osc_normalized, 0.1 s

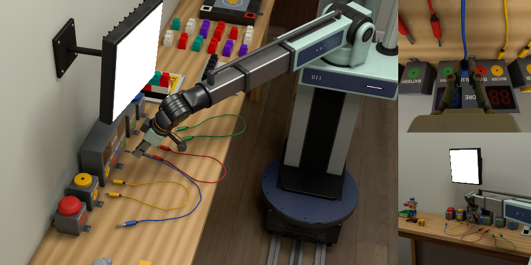R 632 -576 845, 0 -51 -86, 100 0 0, 13. Base. Camera 1978 -109 2120, -75 -15 -64, -24 97 4

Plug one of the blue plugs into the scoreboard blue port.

[0.000, -0.004, -0.009, 0.000, 0.000, 0.000, 1.00, 0.000, 0.000, 0.000]
